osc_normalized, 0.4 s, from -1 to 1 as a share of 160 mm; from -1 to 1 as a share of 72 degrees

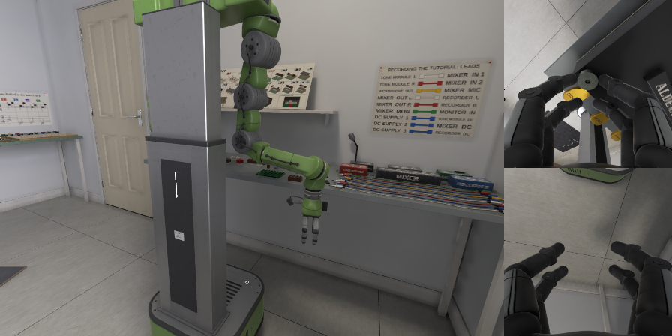R 36 -434 660, 0 0 -100, 98 22 0, 60, tips 18 -38 147, 18 38 147, -18 38 147, -18 -38 147. L 339 639 868, -5 -5 -100, 75 -66 0, 27, tips 18 20 147, 18 -22 147, -18 -15 145, -18 15 145. Base. Camera -764 -577 1107, 87 42 -24, 44 -90 2

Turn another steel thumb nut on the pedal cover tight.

[0.000, 0.000, 0.000, 0.000, 0.000, 0.000, 0.05, 0.000, 0.000, 0.000, 0.000, 0.000, 0.000, 0.000, 0.000, 0.000, 0.000, 0.000, 0.000, 0.081, -0.014, 0.003, -0.001, 0.001, 0.651, 0.45, 0.000, 0.020, 0.005, 0.000, -0.010, 0.000, 0.000, -0.049, 0.010, 0.000, 0.046, 0.006, 0.000, 0.000, 0.000]
